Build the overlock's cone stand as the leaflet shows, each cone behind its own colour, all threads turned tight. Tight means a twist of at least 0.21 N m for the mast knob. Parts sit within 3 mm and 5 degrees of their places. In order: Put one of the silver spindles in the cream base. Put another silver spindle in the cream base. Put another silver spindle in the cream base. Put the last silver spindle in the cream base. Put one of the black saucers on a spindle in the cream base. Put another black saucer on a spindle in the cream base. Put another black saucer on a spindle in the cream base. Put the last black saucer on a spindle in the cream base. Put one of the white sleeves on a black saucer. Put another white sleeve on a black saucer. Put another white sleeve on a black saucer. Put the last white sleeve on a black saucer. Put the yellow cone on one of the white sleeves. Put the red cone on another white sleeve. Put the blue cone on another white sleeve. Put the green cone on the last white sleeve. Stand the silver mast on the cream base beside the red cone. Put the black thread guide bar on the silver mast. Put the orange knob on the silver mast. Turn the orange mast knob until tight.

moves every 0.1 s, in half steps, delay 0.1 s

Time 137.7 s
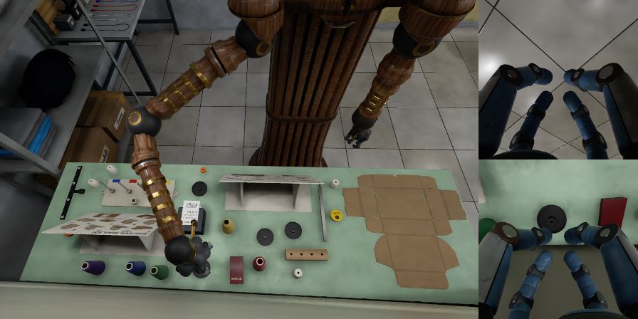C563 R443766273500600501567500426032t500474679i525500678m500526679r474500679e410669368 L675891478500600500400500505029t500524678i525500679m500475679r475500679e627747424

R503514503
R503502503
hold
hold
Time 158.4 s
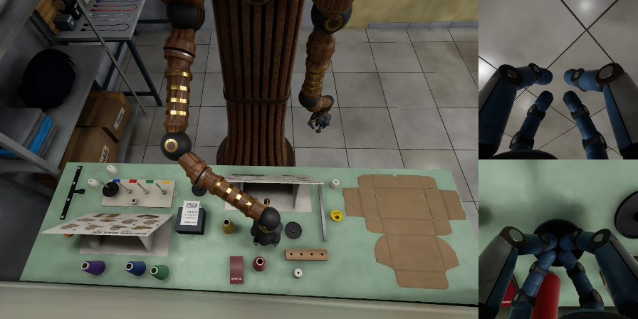C563 R510790302500600499567500426012t500484676i515501676m498516676r483499676e426691359 L617891510500600500400500505029t500524678i525500679m500475679r475500679e569747457

R440418517e425474502
R417438525e413482514
R405454528i472497480r530503479e406486524
R400462528e408490531
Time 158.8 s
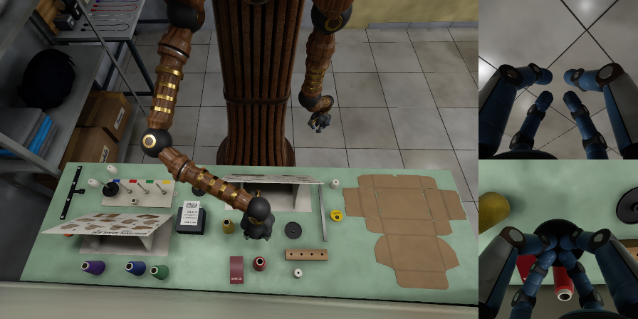C563 R498775305500600499567499426012t500484676i515501676m498516676r484499676e411687361 L617891510500600500400500505029t500524678i525500679m500475679r475500679e569747457

R399466530e412490536
R398472529e414488541
R396476528e417488544
R395482530e419490550
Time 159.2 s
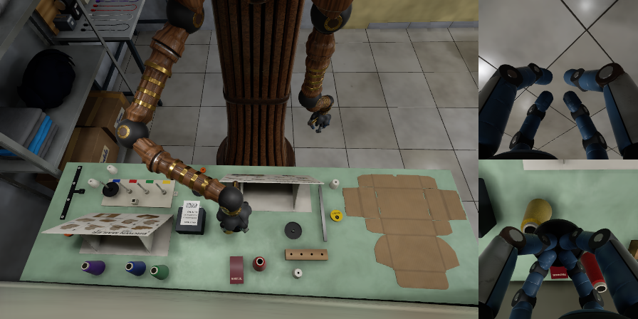C563 R474767312500600499567499426012t500484676i515500676m499516676r484500676e385684372 L617891511500600500400500505029t500524678i525500679m500475679r475500679e569746457

R395486530e422490553
R395488530e427488557
R395492530e430486559
R397492531e433486562
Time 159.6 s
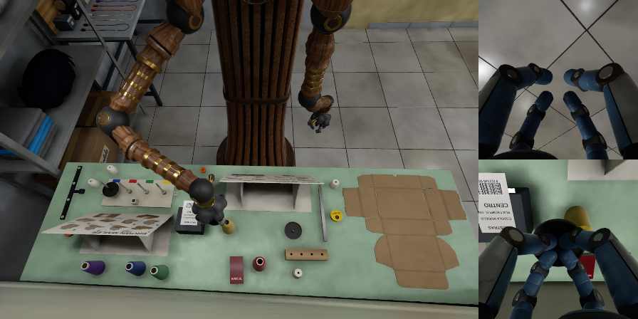C563 R453764317500600499567499426012t500484676i515500676m500516676r484500676e372682382 L616891510500600500400500505029t500524678i525500679m500475679r475500679e569747457

R397494531e439486565
R397494531e443484565
R398494529e447482566
R398494529e451482566
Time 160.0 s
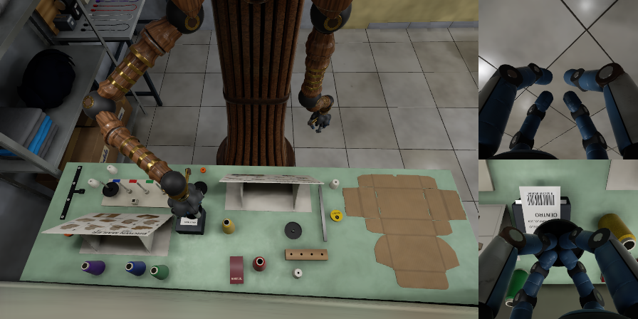C563 R430763324500600499567499426012t500484676i515500676m500516676r484500676e357679398 L617891511500600500400500505029t500524678i525500679m500475679r475500679e569746457

R399492530e455482568
R399494532e458478567
R397494531
R399494530
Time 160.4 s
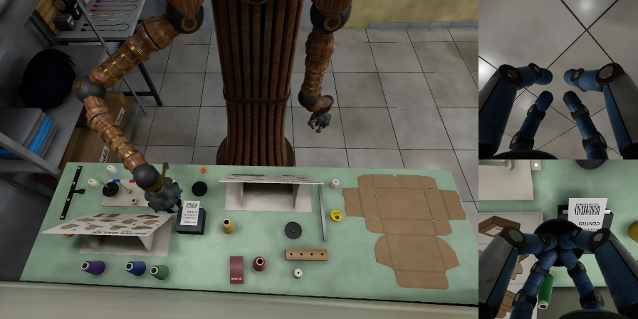C563 R404762331500600500567500426012t500484676i515500676m500516676r484500676e344674418 L616891510500600500400500505029t500524678i525500679m500475679r475500679e569747457

R399492530
R398492529e473476560
R399494530e477474558
R399494530e480478555
